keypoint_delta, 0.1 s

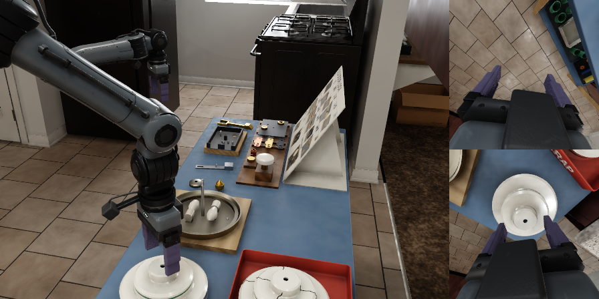R -120 577 667, 0 100 0, 56 0 -83, 80. L -244 555 1554, 0 100 0, 49 0 -87, 94. Base. Camera 684, 0 45 89, 100 -1 0

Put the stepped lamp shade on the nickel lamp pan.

R500508499503500495497500503 B500500500
